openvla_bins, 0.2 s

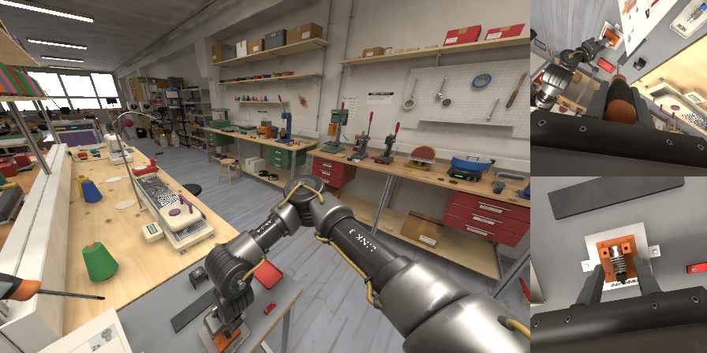R -120 422 516, -23 76 61, 71 -29 64, 44. L -382 154 248, 44 59 68, -85 2 53, 31. Base. Camera 672, 0 -91 -40

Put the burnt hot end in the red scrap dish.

128 144 135 128 126 129 85 128 128 128 128 128 128 0 128 128 128
